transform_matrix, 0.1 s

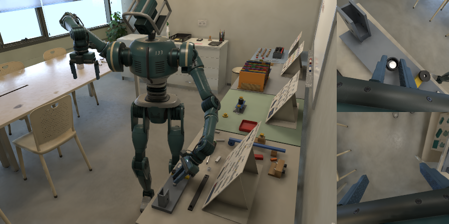R 389 -253 485, 0 0 -100, 0 100 0, 110. L 593 218 65, 26 -64 -72, -93 -37 -2, 26. Base. Camera 1547 382 925, -87 -17 -46, -18 98 -3
right matrix: -1.000 0.000 0.000 0.389 0.000 1.000 0.001 -0.253 0.000 0.001 -1.000 0.485; gripper: 0.110
left matrix: 0.253 -0.931 0.264 0.593 -0.675 -0.365 -0.641 0.218 0.693 -0.016 -0.721 0.065; gripper: 0.026
base: 0.000 0.000 0.000

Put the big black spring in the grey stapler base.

right matrix: -1.000 0.000 0.000 0.390 0.000 1.000 0.001 -0.253 0.000 0.001 -1.000 0.485
left matrix: 0.255 -0.931 0.263 0.592 -0.676 -0.366 -0.640 0.216 0.692 -0.014 -0.722 0.060; gripper: 0.018
